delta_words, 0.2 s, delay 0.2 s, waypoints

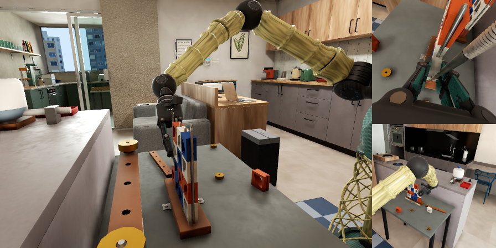R -39 219 586, 17 74 -65, -97 1 -24, 22. Base. Camera 350, -1 24 97, 100 3 0

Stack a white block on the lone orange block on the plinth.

R down 16 tipnear 1 open 16 B500500500
